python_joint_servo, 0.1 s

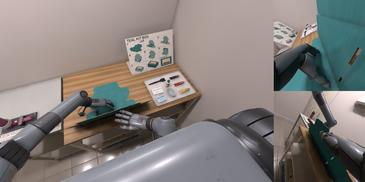R joints -24 53 -52 130 -18 -22 34, 288 -65 980, 19 21 -96, 67 69 29, 28, tips 58 103 74, 33 142 97, 6 152 101, -22 144 97. L joints 37 33 -61 71 97 -52 -61, 491 71 868, -18 -8 -98, -11 99 -6, 96, tips 17 13 122, 29 -105 124, 6 -107 125, -18 -107 121. Torso joints 871. Base. Camera 112 -25 1613, 51 -20 -84, -36 -93 0
right.servo_j([-0.427, 0.931, -0.909, 2.270, -0.322, -0.380, 0.592])
right.gripper.move(0.028)
right.move_thumb(0.058, 0.103, 0.074)
right.move_index(0.033, 0.142, 0.097)
right.move_middle(0.006, 0.152, 0.101)
right.move_ring(-0.022, 0.144, 0.097)
left.servo_j([0.650, 0.577, -1.060, 1.233, 1.687, -0.904, -1.069])
left.gripper.move(0.096)
left.move_thumb(0.017, 0.013, 0.122)
left.move_index(0.029, -0.105, 0.124)
left.move_middle(0.006, -0.107, 0.125)
left.move_ring(-0.018, -0.107, 0.121)
torso.move(0.871)
base.move(0.000, 0.000, 0.000)

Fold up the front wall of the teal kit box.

right.servo_j([-0.373, 0.941, -0.917, 2.291, -0.282, -0.436, 0.598])
right.move_index(0.033, 0.142, 0.096)
right.move_ring(-0.022, 0.145, 0.096)
left.servo_j([0.662, 0.554, -1.078, 1.196, 1.671, -0.908, -1.054])
left.move_index(0.029, -0.106, 0.123)
left.move_middle(0.006, -0.108, 0.126)
